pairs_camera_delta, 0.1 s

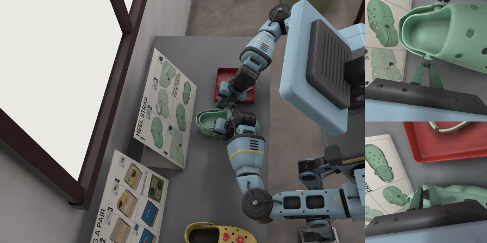R 162 -69 1514, -40 51 76, 91 30 27, 15. L 143 58 1440, -34 30 89, 91 32 25, 15. Base. Camera 1341, -13 -51 -85

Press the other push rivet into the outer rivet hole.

R: position x=-1 y=+6 z=-3 grip=-15 | L: position x=+1 y=-4 z=+4 rotation rx=+0.0 ry=+0.0 rz=+0.0 grip=-15 | base forward=+0 left=+0 turn_left=+0.0
